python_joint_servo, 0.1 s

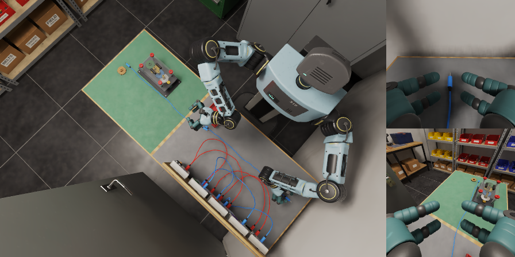R joints 133 32 -132 128 72 -107 -129, 452 -282 1146, 44 -77 -47, -87 -50 0, 32, tips 19 -24 109, 19 24 109, -19 24 109, -19 -24 109. L joints 92 39 -140 105 59 -103 -103, 388 408 901, 0 88 -47, 100 0 0, 32, tips 19 24 109, 19 -24 109, -19 -24 109, -19 24 109. Torso joints 758. Base. Camera 601 -111 2213, -11 -10 -99, -68 73 0
right.servo_j([2.321, 0.559, -2.295, 2.226, 1.264, -1.875, -2.243])
right.gripper.move(0.032)
right.move_thumb(0.019, -0.024, 0.109)
right.move_index(0.019, 0.024, 0.109)
right.move_middle(-0.019, 0.024, 0.109)
right.move_ring(-0.019, -0.024, 0.109)
left.servo_j([1.612, 0.682, -2.448, 1.831, 1.035, -1.792, -1.793])
left.gripper.move(0.032)
left.move_thumb(0.019, 0.024, 0.109)
left.move_index(0.019, -0.024, 0.109)
left.move_middle(-0.019, -0.024, 0.109)
left.move_ring(-0.019, 0.024, 0.109)
torso.move(0.758)
base.move(0.000, 0.000, 0.000)

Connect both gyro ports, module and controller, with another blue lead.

right.servo_j([2.317, 0.557, -2.296, 2.226, 1.262, -1.874, -2.239])
right.gripper.move(0.031)
left.servo_j([1.579, 0.707, -2.437, 1.810, 0.994, -1.780, -1.809])
left.gripper.move(0.022)
left.move_thumb(0.019, 0.019, 0.109)
left.move_index(0.019, -0.019, 0.109)
left.move_middle(-0.019, -0.019, 0.109)
left.move_ring(-0.019, 0.019, 0.109)
torso.move(0.760)
